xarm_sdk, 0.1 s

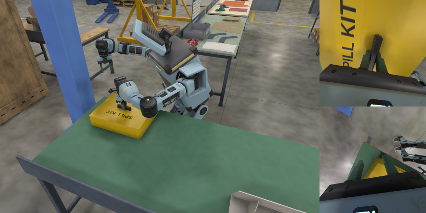R 477 -329 249, -1 0 -100, -99 10 1, 55. L 458 23 106, 0 0 -100, -74 -67 0, 18. Base. Camera 734 1222 996, -34 -73 -59, -90 43 -1
right.set_servo_cartesian([477.3, -328.6, 248.8, 179.3, 0.0, -95.9])
right.set_gripper_position(428)
left.set_servo_cartesian([458.1, 22.7, 106.2, 180.0, 0.1, -47.6])
left.set_gripper_position(138)
base.move(0.0, 0.0, 0.0)

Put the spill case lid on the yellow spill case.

right.set_servo_cartesian([477.1, -328.3, 249.0, 179.3, 0.0, -95.9])
left.set_servo_cartesian([457.1, 22.6, 110.2, 179.8, 0.1, -47.6])
left.set_gripper_position(10)
base.move(0.0, 0.2, 0.0)
